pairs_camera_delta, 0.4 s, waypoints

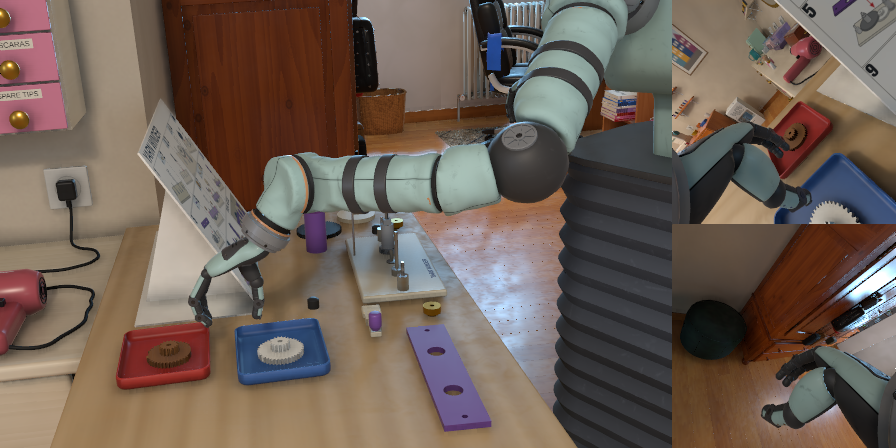R 422 -237 1805, 6 94 34, -61 -24 76, 34, tips 13 16 104, 20 63 106, 5 63 105. L -139 120 1068, 4 94 33, 99 -9 12, 53, tips 13 -7 105, 20 -72 105, 6 -72 105. Base. Camera 529, -6 -94 -34

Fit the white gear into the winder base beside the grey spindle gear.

R: position x=+0 y=+0 z=+0 rotation rx=-0.1 ry=+0.0 rz=+0.1 grip=+1 thumb thumb_x=+0 thumb_y=+0 thumb_z=+0 index index_x=+0 index_y=+0 index_z=+0 middle middle_x=+0 middle_y=+0 middle_z=+0 | L: position x=+65 y=+9 z=+2 rotation rx=+0.0 ry=-1.4 rz=-1.0 grip=+1 thumb thumb_x=+0 thumb_y=+0 thumb_z=+0 index index_x=+0 index_y=+0 index_z=+0 middle middle_x=+0 middle_y=+0 middle_z=+0
